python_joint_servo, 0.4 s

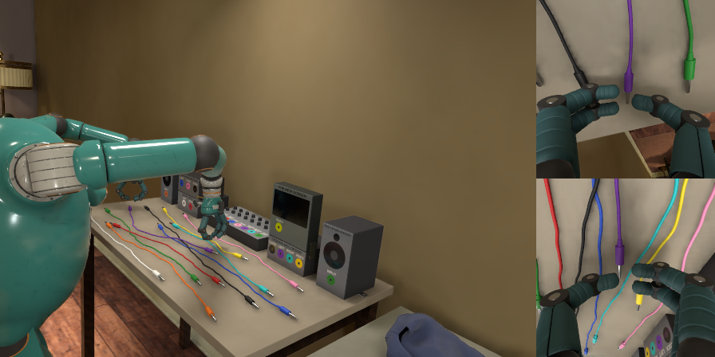R joints 101 32 -99 73 100 -74 41, 530 -78 48, 3 -12 -99, 95 30 0, 14, tips 0 -16 129, 12 15 130, -12 15 130. L joints 68 81 -70 90 86 -78 5, 465 457 45, 2 13 -99, -93 35 3, 14, tips 0 16 130, 12 -15 131, -12 -15 131. Torso joints 485. Base. Camera -187 -1140 554, 65 73 -22, 76 -64 9
right.servo_j([1.760, 0.562, -1.724, 1.273, 1.740, -1.287, 0.723])
right.gripper.move(0.014)
right.move_thumb(0.000, -0.016, 0.129)
right.move_index(0.012, 0.015, 0.130)
right.move_middle(-0.012, 0.015, 0.130)
left.servo_j([1.180, 1.408, -1.221, 1.571, 1.494, -1.366, 0.087])
left.gripper.move(0.014)
left.move_thumb(0.000, 0.016, 0.130)
left.move_index(0.012, -0.015, 0.131)
left.move_middle(-0.012, -0.015, 0.131)
torso.move(0.485)
base.move(0.000, 0.000, 0.000)

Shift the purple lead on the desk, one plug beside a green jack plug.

right.servo_j([1.754, 0.552, -1.728, 1.273, 1.732, -1.282, 0.747])
right.move_thumb(0.000, -0.016, 0.130)
left.servo_j([1.169, 1.406, -1.223, 1.575, 1.487, -1.355, 0.098])
